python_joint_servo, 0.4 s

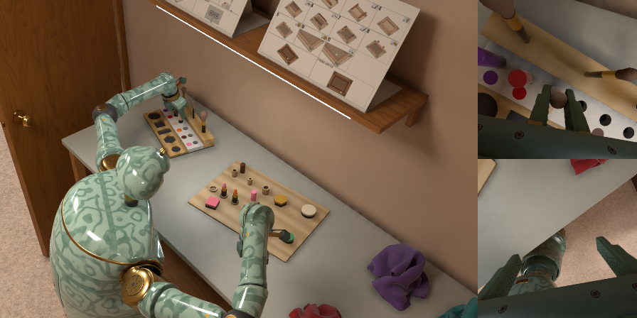R joints 136 54 -91 118 -108 129 -159, 417 -232 199, 0 0 -100, 0 -100 0, 110. L joints 93 93 -72 74 113 -91 -146, 447 706 65, 31 15 -94, 43 -90 0, 20. Torso joints 206. Base. Camera 25 -1054 1413, 28 70 -66, 94 -33 5
right.servo_j([2.372, 0.947, -1.583, 2.064, -1.882, 2.248, -2.779])
right.gripper.move(0.110)
left.servo_j([1.625, 1.627, -1.263, 1.297, 1.980, -1.590, -2.550])
left.gripper.move(0.020)
torso.move(0.206)
base.move(0.000, 0.000, 0.000)

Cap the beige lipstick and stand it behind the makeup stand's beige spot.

left.servo_j([1.625, 1.628, -1.262, 1.297, 1.981, -1.590, -2.551])
left.gripper.move(0.030)
